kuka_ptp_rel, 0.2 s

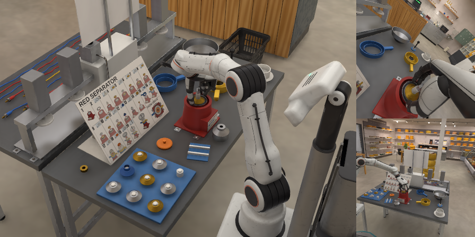R joints 40 23 94 -60 62 70, 475 -497 914, -1 -1 -100, -23 -97 1, 64, tips 22 24 176, 34 110 178, 9 109 178, -14 57 85, -31 58 78. Torso joints 424. Base. Camera -19 950 2086, 29 -71 -65, -93 -38 0

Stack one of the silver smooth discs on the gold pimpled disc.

GRIP(64.3)
SET_ring({ring_x 0.1, ring_y -1.2, ring_z 1.7})
SET_little({little_x -1.0, little_y 0.3, little_z -0.3})
